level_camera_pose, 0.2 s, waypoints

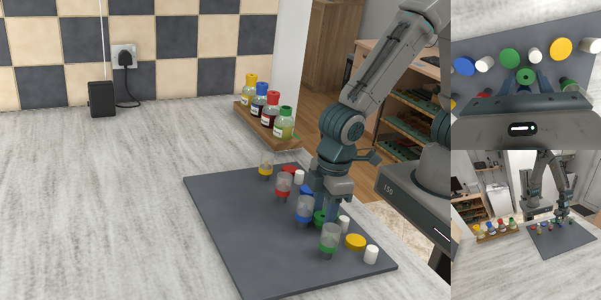R 245 564 767, 0 100 1, 25 1 -97, 45. Camera 603, 3 47 88, 100 -6 0
R561641442500600501525501403045

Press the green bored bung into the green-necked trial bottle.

R561641442500600501525501403000
